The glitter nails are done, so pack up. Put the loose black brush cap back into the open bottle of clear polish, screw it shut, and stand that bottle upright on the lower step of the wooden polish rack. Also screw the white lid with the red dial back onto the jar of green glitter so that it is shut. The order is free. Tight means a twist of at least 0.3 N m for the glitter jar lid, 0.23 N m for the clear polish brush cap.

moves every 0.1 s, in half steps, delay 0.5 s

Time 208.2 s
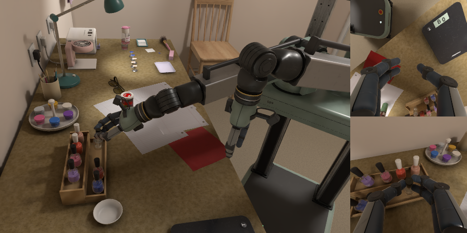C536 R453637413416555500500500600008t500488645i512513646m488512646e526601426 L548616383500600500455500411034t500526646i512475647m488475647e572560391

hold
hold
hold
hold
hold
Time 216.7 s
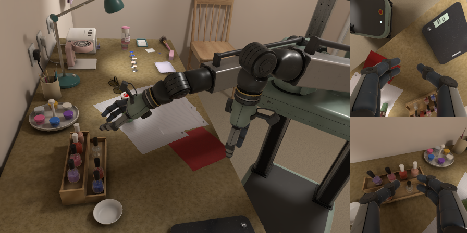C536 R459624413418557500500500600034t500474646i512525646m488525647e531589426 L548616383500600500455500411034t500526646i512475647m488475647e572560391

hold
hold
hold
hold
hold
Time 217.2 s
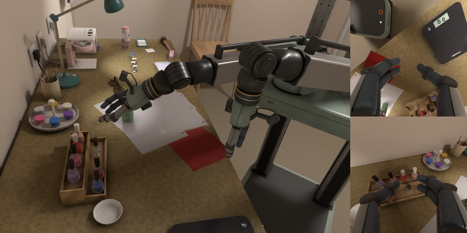C536 R459618413418557500500500600034t500474646i512525646m488525647e531584426 L548616383500600500455500411034t500526646i512475647m488475647e572560391

hold
hold
hold
hold
hold
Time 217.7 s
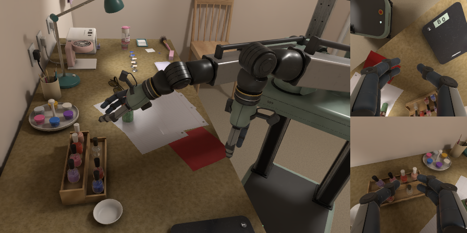C536 R459618413418557500500500600034t500474646i512525646m488525647e531584426 L548616383500600500455500411034t500526646i512475647m488475647e572560391

hold
hold
hold
hold
hold
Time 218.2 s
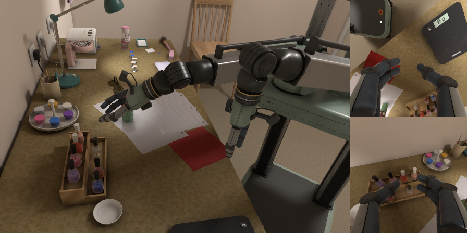C536 R459618413418557500500500600034t500474646i512525646m488525647e531584426 L548616383500600500455500411034t500526646i512475647m488475647e572560391

hold
hold
hold
hold
hold
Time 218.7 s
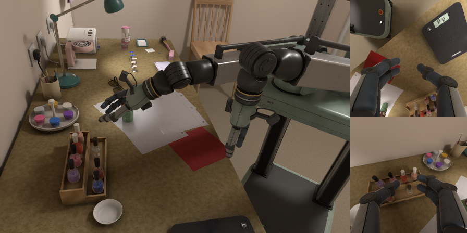C536 R459618413418557500500500600034t500474646i512525646m488525647e531584426 L548616383500600500455500411034t500526646i512475647m488475647e572560391

hold
hold
hold
hold
hold
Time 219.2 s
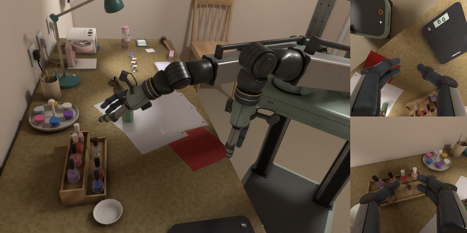C536 R459618413418557500500500600034t500474646i512525646m488525647e531584426 L548616383500600500455500411034t500526646i512475647m488475647e572560391

hold
hold
hold
hold
hold
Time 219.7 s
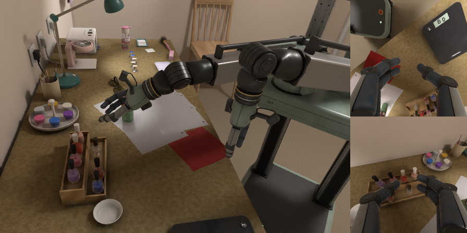C536 R459618413418557500500500600034t500474646i512525646m488525647e531584426 L548616383500600500455500411034t500526646i512475647m488475647e572560391

hold
hold
hold
hold
hold
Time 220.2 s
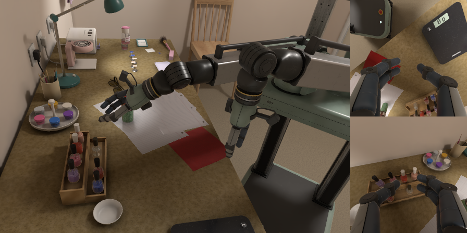C536 R459618413418557500500500600034t500474646i512525646m488525647e531584426 L548616383500600500455500411034t500526646i512475647m488475647e572560391

hold
hold
hold
hold
hold
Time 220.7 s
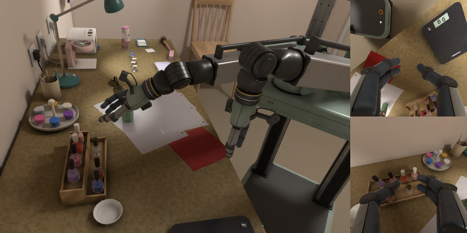C536 R459618413418557500500500600034t500474646i512525646m488525647e531584426 L548616383500600500455500411034t500526646i512475647m488475647e572560391

hold
hold
hold
hold
hold
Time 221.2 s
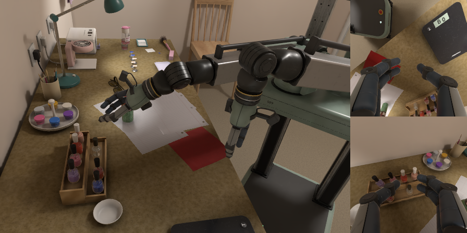C536 R459618413418557500500500600034t500474646i512525646m488525647e531584426 L548616383500600500455500411034t500526646i512475647m488475647e572560391

done
